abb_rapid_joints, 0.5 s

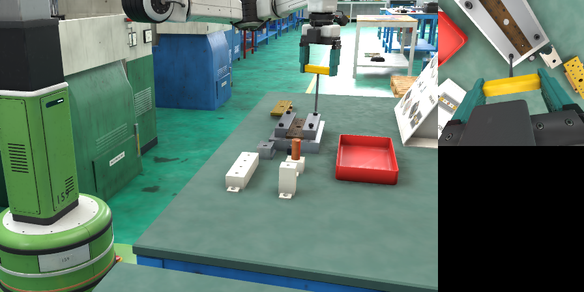R joints -61 82 76 97 -83 -105 83, 790 109 187, 0 0 -100, -90 44 0, 83. Torso joints 393. Base. Camera 911 -1238 398, -28 91 -31, 96 29 -1
MoveAbsJ [-61.3,81.9,75.8,96.6,-83.2,-105.1,82.7], vmax, fine, tool0;
g_MoveTo 82.9;
Set_torso [393.2];
Set_base [0.0,0.0,0.0];

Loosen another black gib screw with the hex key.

MoveAbsJ [-61.5,82.4,76.4,97.1,-83.6,-104.4,139.0], vmax, fine, tool0;
g_MoveTo 73.5;
